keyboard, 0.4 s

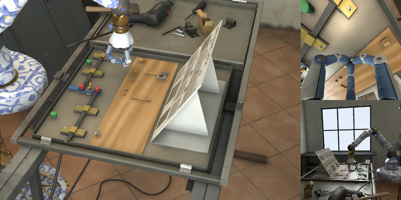R -96 1074 1644, 1 100 1, 100 -1 -3, 8, tips 0 -14 133, 10 6 132, -9 5 131. Base. Camera 2024, 1 61 80, 100 -1 0

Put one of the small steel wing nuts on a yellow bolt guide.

> a64 f6 s14 q35 x8
